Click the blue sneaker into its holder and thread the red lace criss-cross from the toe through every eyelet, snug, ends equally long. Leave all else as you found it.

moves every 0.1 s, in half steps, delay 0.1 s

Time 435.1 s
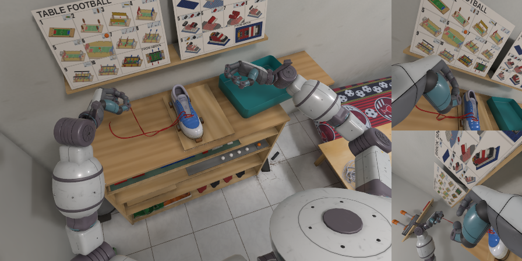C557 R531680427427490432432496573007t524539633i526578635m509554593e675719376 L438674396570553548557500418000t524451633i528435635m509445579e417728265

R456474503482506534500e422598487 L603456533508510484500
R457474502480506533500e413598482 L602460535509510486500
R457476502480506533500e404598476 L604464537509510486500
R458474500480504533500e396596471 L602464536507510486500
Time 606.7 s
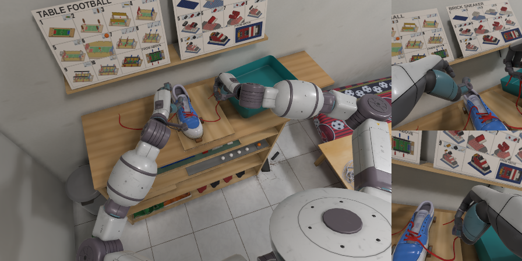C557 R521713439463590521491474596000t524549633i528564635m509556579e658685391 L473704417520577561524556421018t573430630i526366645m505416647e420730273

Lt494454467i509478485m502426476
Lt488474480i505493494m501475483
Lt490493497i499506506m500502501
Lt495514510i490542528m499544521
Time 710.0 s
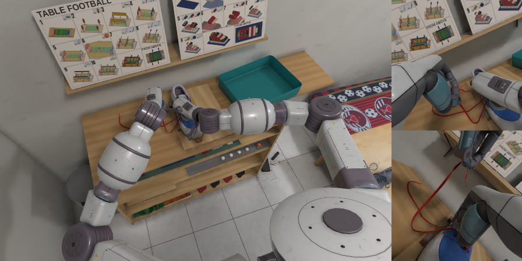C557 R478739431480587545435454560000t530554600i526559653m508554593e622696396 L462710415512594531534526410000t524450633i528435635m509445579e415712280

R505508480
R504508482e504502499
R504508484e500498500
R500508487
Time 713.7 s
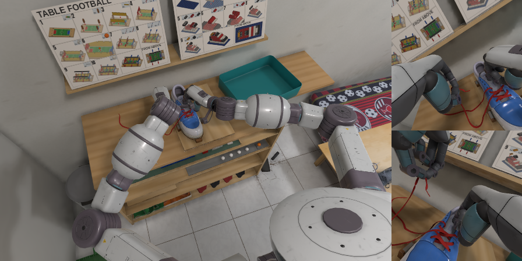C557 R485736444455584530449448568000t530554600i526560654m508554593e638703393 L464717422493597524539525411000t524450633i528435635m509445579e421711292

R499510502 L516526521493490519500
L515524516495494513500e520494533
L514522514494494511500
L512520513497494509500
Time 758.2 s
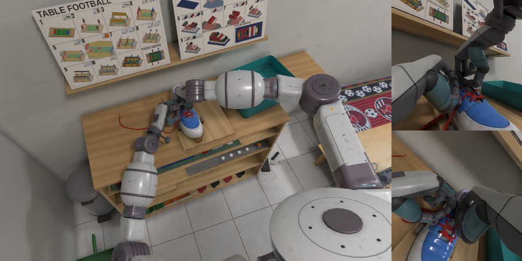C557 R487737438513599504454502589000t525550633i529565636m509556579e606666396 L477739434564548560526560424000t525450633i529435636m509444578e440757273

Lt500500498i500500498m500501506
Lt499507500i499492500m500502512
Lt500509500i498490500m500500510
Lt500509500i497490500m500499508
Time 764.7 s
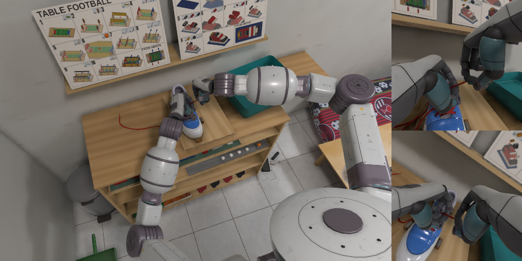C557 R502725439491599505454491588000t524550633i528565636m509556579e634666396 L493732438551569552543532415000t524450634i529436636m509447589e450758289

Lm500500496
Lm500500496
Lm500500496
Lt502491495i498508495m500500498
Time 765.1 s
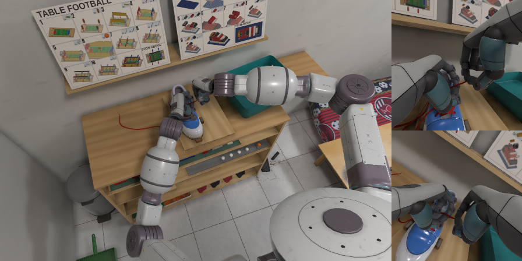C557 R502725439491599505454491588000t524550633i528565636m509556579e634666396 L493732438551569552543532415000t524449634i532437635m509446584e450758289

Lt501497497i497503497m500500503
Lt500504499i496494499m500500508
Lt500507500i497490500m500500508
Lm500499507
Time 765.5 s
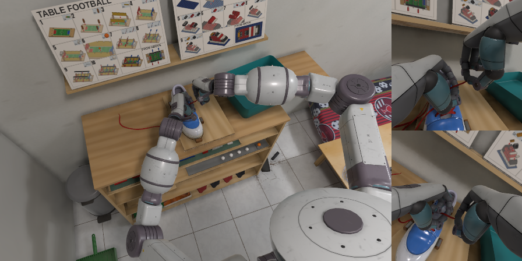C557 R502725439491599505454491588000t524550633i528565636m509556579e634666396 L493732438551569552543532415000t524452633i528434634m509447588e450758289

Li499495501
hold
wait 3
L498500499
L496498499e490494499
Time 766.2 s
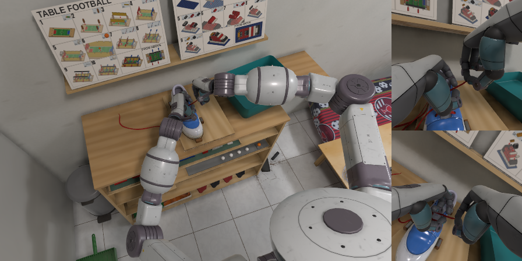C557 R502725439491599505454491588000t524550633i528565636m509556579e634666396 L493732438551569552543532415000t524457633i527427635m509446593e450758289

L495494496
L496492494
L498494495
hold
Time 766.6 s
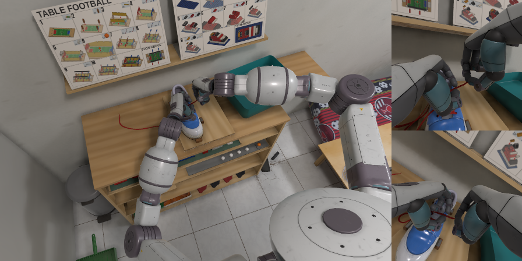C557 R502725439491599505454491588000t524550633i528565636m509556579e634666396 L492732438551569552543532416000t524457633i527427635m509446593e448758289

hold
hold
Lt500495500i500503500
Lt500494500i500505500
Lt500494500
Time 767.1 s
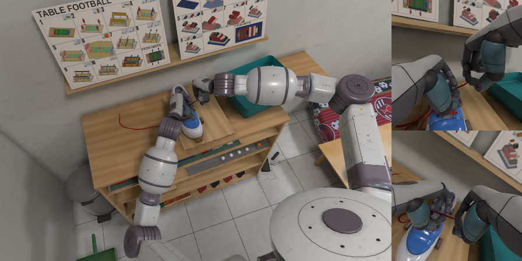C557 R502725439491599505454491588000t524550633i528565636m509556579e634666396 L492731437551569552543532415000t524455634i527428635m509446593e448757289

Lt501496500i501505500
Lt501496500i501505500
Lt500495499i501505499
Lt500498499i500503499
Lt500496497i500505497m500500499
Lt501492495i501508495m500500496
Rt501508496i501493496 Lt501489494i502511494
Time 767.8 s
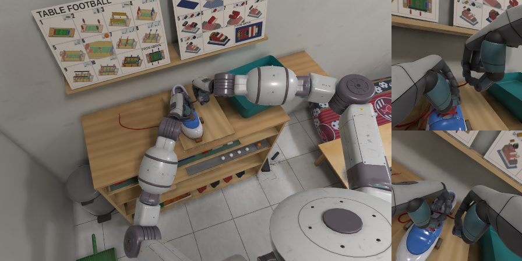C557 R502725439491599505454491588000t524550633i528565636m509556579e634666396 L492731437551569552543532415000t524451634i527433636m509446593e448757289

Rt501502498i501499498m500499505 Lm500500496
Rt500495499i499507499m500501509 Lm500500496
Rt500492501i499510500m500499512 Lm500500496
Rt500491501i498510501m500499510 Lm500500496
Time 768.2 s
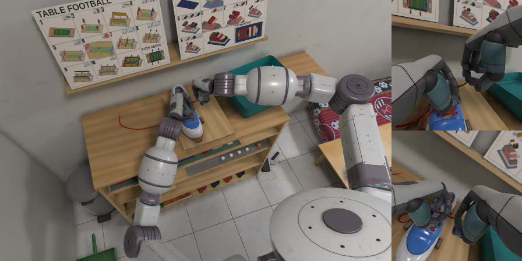C557 R502725439491599505454491588000t524549633i528566635m509555583e634666396 L492731437551569552543532415000t524449633i528435635m509445587e448757289

Rt500495501i499505501m500498505 Lm500500496
Rm500500502 Lm500500496
Lm500500496
hold
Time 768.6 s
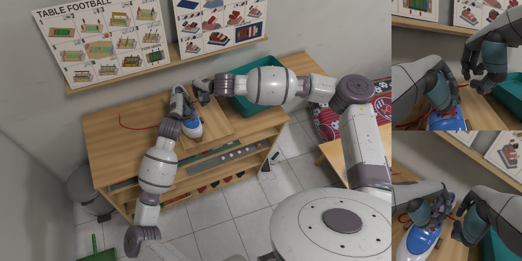C557 R502725439491599505454491588003t524541634i526575636m509554593e634666396 L492731437551569552543532415000t524449633i528435635m509445582e448757289

Lm500499498
hold
Lm500499499
R506496500
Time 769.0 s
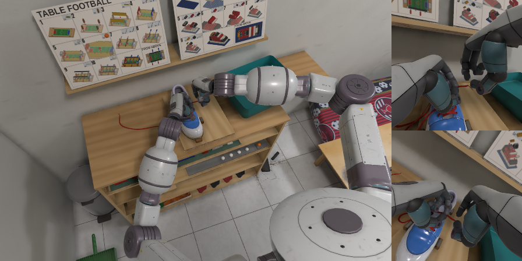C557 R502725439491599505454491588003t524541634i526575636m509555593e634666396 L492731437551569552543532415000t524449633i528435635m509445579e448757289

R518486502
R532478499501502509500e545494493
R543476492502506524500e572506488
R550482486504510537500 L501494498
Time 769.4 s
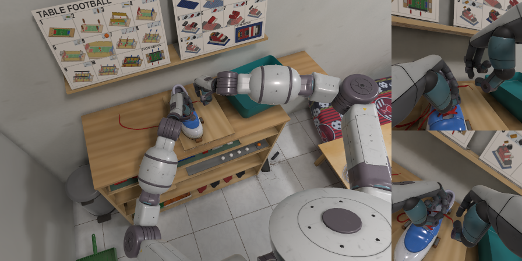C557 R505723439489599505455490589003t524541634i526575636m509555593e638665395 L492731437551569552543532415000t524449633i528435635m509444579e448758289

R551484482505512544500 L503482492
R550492478505512546500 L502474488501502498500
R549490477506512549500 L498470487500504494500
R549492477505512551500 L491470488499506485500
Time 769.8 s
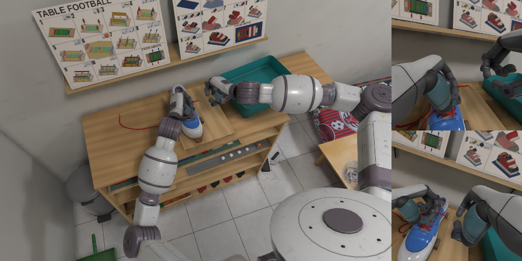C557 R514719436461592511467475591003t524541634i526575636m509555593e659674390 L492728436552568552542532415000t524449633i528435635m509444579e447757288

R550492478505512551500e590570456 L484470492501510475500
R549494477505512551500e580568454 L480468495501514467500
R547494476505512551500 L478468496503516463500
R538496482502510541500 L479468494503514463500
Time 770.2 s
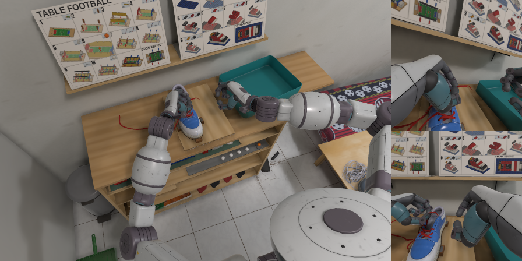C557 R523716431433572520487462592003t524541634i526575636m509555593e677688382 L490721434565559548541526413000t524449633i528435635m509444579e445755287

R520498490503506522500 L480466495502514465500
L487460495503512467500
L493454495506508472500
L500450494509506476500
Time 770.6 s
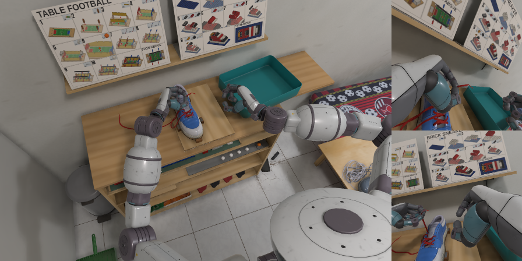C557 R528714429422558525498459591003t524541634i526575636m509555593e684696376 L487713432582539541538517409000t524449633i528435635m509444579e444755287

L507446492510504478500
L509446493510504478500
L509446493508504477500
L509446493508504477500
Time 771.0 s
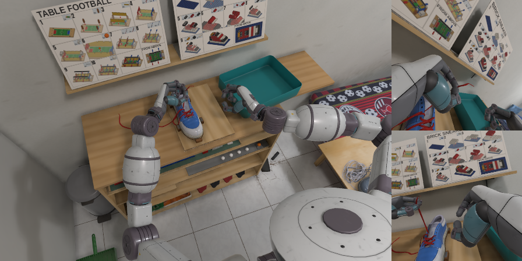C557 R528714429422558525498459591003t524541634i526575636m509555593e684697376 L488701431589522540537517409000t524449633i528435635m509444579e447757288

L509444493510504478500
L506454496508504484500
L503476497503502491500
hold
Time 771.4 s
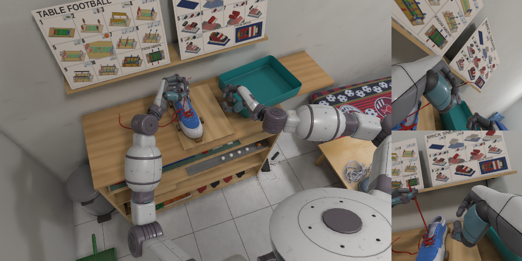C557 R528715429422558525498459591003t524541634i526575636m509555593e684697377 L490689429592507538537517409000t524449633i528435635m509444579e451758291

R500500500
hold
hold
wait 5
L503468497501500498500
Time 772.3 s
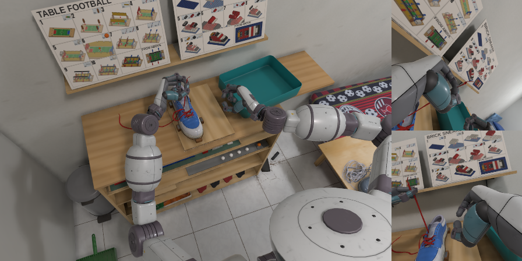C557 R528715429422558525498459591003t524541634i526575636m509555593e684697376 L490688429592505538537517409000t524449633i528435635m509444579e451758291

L507436492
L510416489501500496500
L510420489
L508426490e484466520
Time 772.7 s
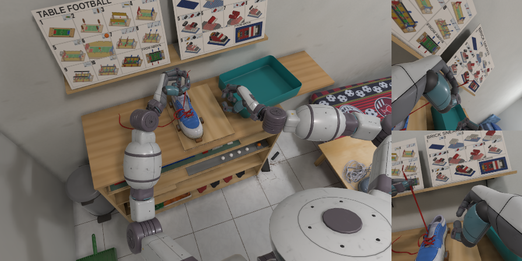C557 R528714429422558525498459591003t524541634i526575636m509555593e684697376 L491678428592503538537517409000t524449633i528435635m509444579e450755294

L505434491503500499500e485468518
L505446493
L506460496
L506464496
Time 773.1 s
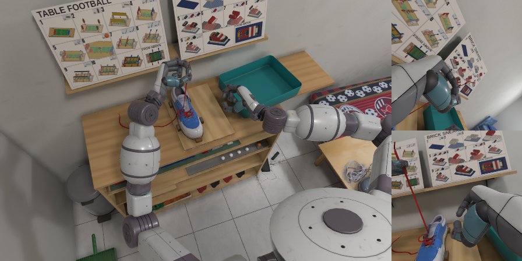C557 R528715429422558525498459591003t524541634i526575636m509555593e684697376 L492664426592502538537517409000t524449633i528435635m509444579e447748298

L504468495
L501480496
L501492498
hold
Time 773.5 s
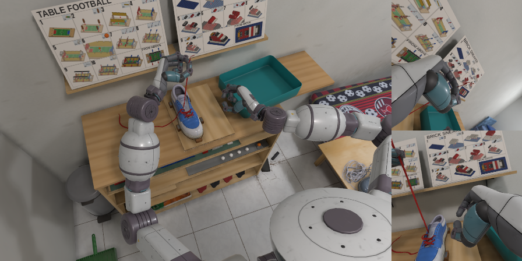C557 R528714429422558525498459591003t524541634i526575636m509555593e684696376 L493658425592502538537517409000t524449633i528435635m509444579e446745301

hold
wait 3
L501486498
L503474497
L503470497
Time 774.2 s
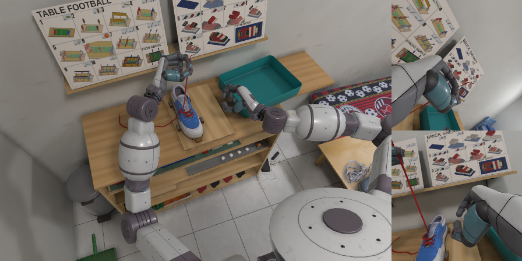C557 R528715429422558525498459591003t524541634i526575636m509555593e684697376 L493656425592502538537517409000t524449633i528435635m509444579e446745301

L503476497
L501478496
L501482498
L501490498
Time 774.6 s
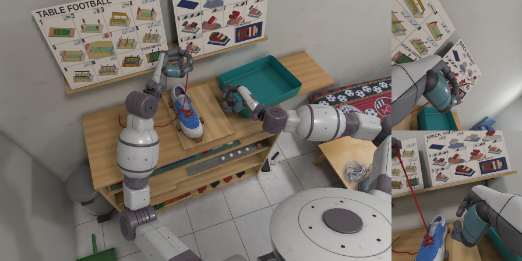C557 R528715429422558525498459591003t524541634i526575636m509555593e684696376 L494651424592502538537517409000t524449633i528435635m509444579e445742303

hold
hold
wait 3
L502496501
L502492501
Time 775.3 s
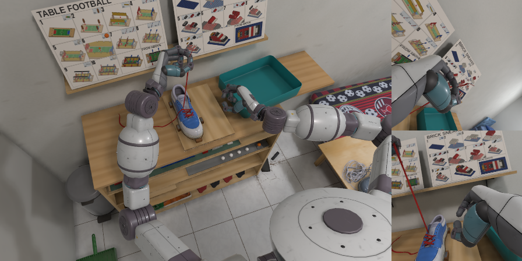C557 R528715429422558525498459591003t524541634i526575636m509555593e684696376 L494650424592502538537517409000t524449633i528435635m509444579e445741303

L501490498
L501490498
hold
hold
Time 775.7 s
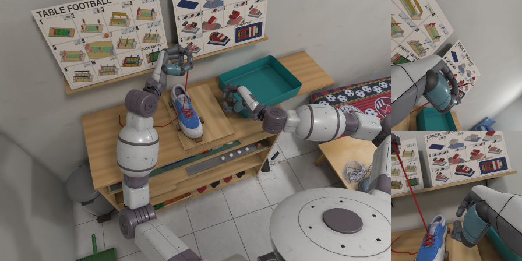C557 R528715429422558525498459591003t524541634i526575636m509555593e684697376 L494648424592502538537517409000t524449633i528435635m509444579e444740304

hold
hold
L444510497485496518500
L388520494473492535500
L353522490467490545500
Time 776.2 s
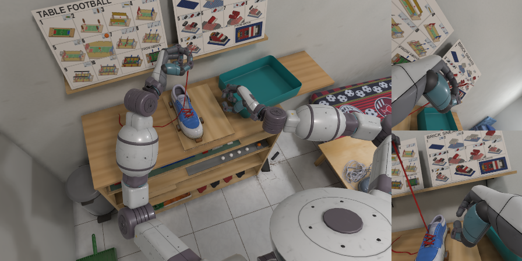C557 R528715429422558525498459591003t524541634i526575636m509555593e684697376 L491649424592507539537515408000t524449633i528435635m509444579e442738303

L357528491466490547500
L364528494466490547500
L371536498467492544500
L372546501478494532500
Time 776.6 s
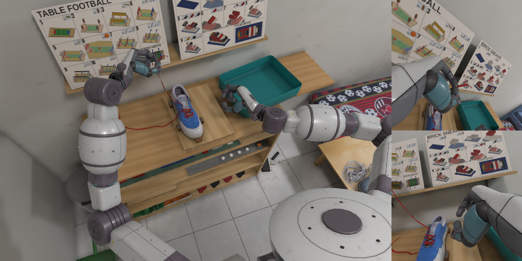C557 R528714429422558525498459591003t524541634i526575636m509555593e684697376 L461657422581544539540506409000t524449633i528435635m509444579e425717296

L376560502489496519500
L386574504493498513500
L401582505496498511500e488506474
L427594503496494511500
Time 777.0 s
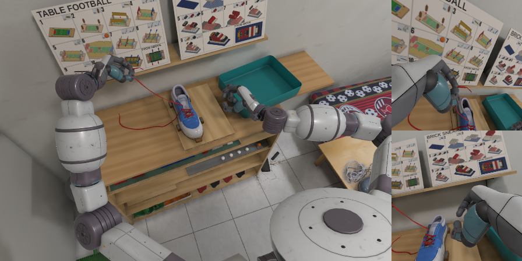C557 R528715429422558525498459591003t524541634i526575636m509555593e684697376 L436669423571561534541503409000t524449633i528435635m509444579e420711292

L453604500499490510500
L480612497499490508500
L495620496499488508500
L501622498499488508500
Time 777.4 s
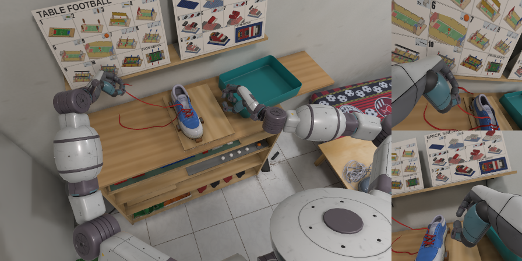C557 R528715429422558525498459591003t524541634i526575636m509555593e684696376 L424691423565566537546504411000t524449633i528435635m509444579e419718284

L501624496499488508500
L501622496497488508500e506550453
L501624496497488508500e507546456
L501622496499488508500
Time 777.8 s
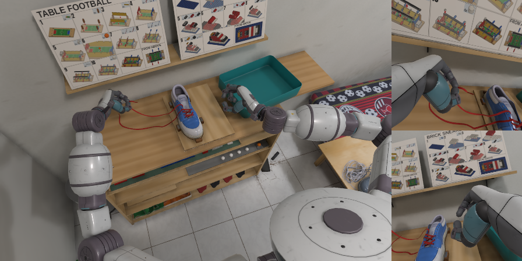C557 R528715429422558525498459591003t524541634i526575636m509555593e684696376 L424717423558570541553506416000t524449633i528435635m509444579e421730275

L501618498499486508500
L496594499496478511500
L492570499494470517500
L489542500494460521500
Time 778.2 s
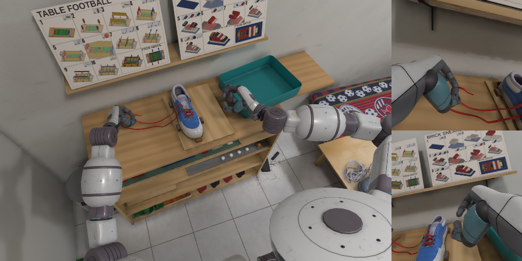C557 R528715429422558525498459591003t524541634i526575636m509555593e684696376 L423741422548574546562508422000t524449633i528435635m509444579e423740267

L488528504493454525500
L487516508491454526500
L488516510484454528500
L488514515479456529500
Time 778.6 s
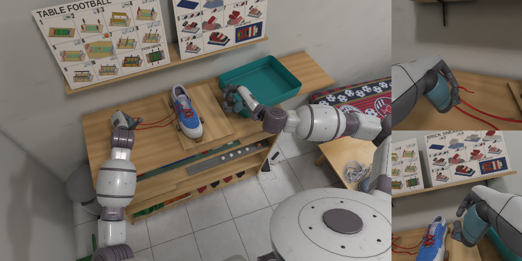C557 R528714429422558525498459591003t524541634i526575636m509555593e684696376 L419748423521582553580516443000t524449633i528435635m509444579e428745269

L491514518477456530500
L494514521475458529500e533486591
L498514525473462528500
L497514531473472522500
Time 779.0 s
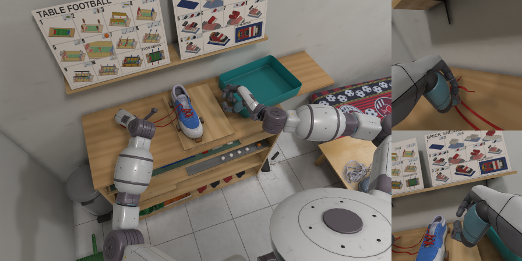C557 R528715429422558525498459591003t524541634i526575636m509555593e684697376 L416753426489591541590526466000t524449633i528435635m509444579e435746284

L500518534475480517500
L500518536476484515500
L500518534476486513500t502491495
L500510523t502495497i501504497m500501503
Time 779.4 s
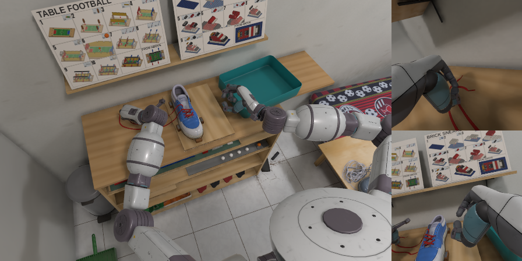C557 R528714429422558525498459591003t524541634i526575636m509555593e684697376 L414757432472594521591533475000t524449633i528435635m509444579e442741301

Lt501503499i500497499m500500507
L498498499499500502500t501508500i499491500m499501512
Lt500509501i498491501m499501511
Lt500508501i498492501m500500507
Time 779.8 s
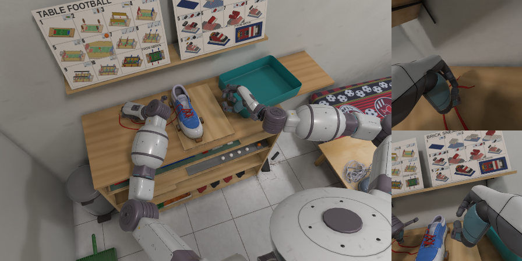C557 R528715429422558525498459591003t524541634i526575636m509555593e684697376 L414758434468594514591534476000t524452633i528431635m509445586e446739307

Lt500503500i500497500
Li500500499m500500501
Lt500499500i500501500
Li500501500
hold
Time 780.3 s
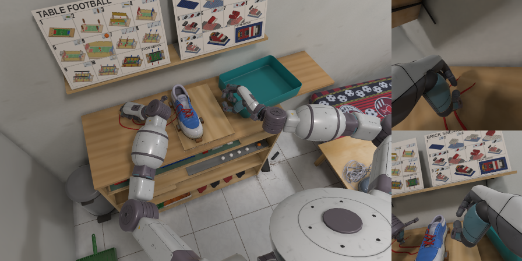C557 R528714429422558525498459591003t524541634i526575636m509555593e684697376 L414758434468594514591534476002t524458633i527425635m508446593e446739307

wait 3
L500480500
L496460501499500497500t500501500
L477462505494502487500e489466513
L457480508486506474500
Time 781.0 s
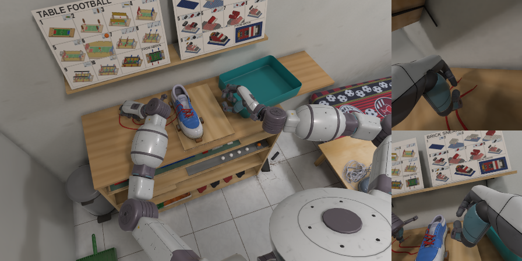C557 R528715429422558525498459591003t524541634i526575636m509555593e684697376 L414754435469594514591534476002t524458633i527425635m508446593e445737308

L436494511481510465500
L434502512482512462500
L457502508488508474500
hold
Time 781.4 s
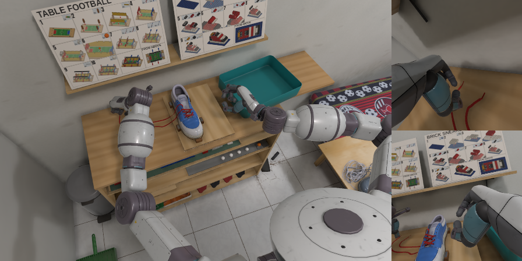C557 R528715429422558525498459591003t524541634i526575636m509555593e684696376 L404753436491600503594510468003t524459633i527425635m508446593e444727313

L502500501
hold
L497502501502496501500
L491508507502478501500
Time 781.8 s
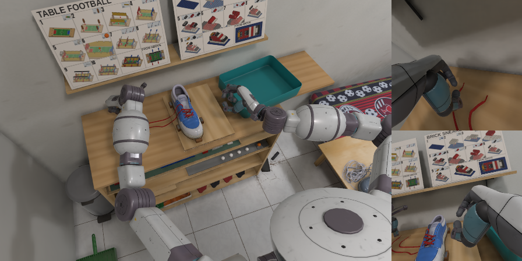C557 R528714429422558525498459591003t524541634i526575636m509555593e684696376 L402752437495600501594505466003t524459633i527425635m508446593e444725315

L485512514500458500500
L482512519500446500500
L482512519499444502500
L485514518499450502500
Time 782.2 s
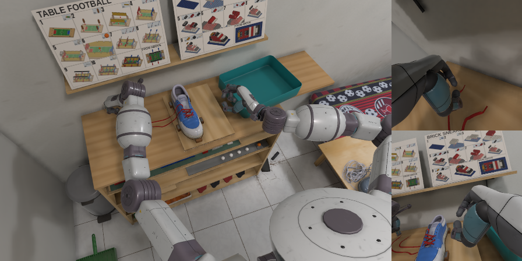C557 R528714429422558525498459591003t524541634i526575636m509555593e684696376 L399755439496600501599504491003t524459633i527425635m508446593e451720324

L487516512499460502500
L492518506501476504500
L497520501
L498516499
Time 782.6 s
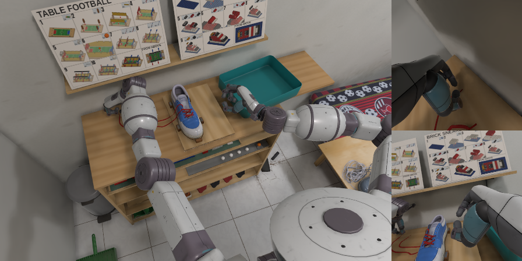C557 R528715429422558525498459591003t524541634i526575636m509555593e684696376 L397759442496600499598504519003t524459633i527425635m508446593e463706337

L498506499500500500500
hold
L502498501
hold
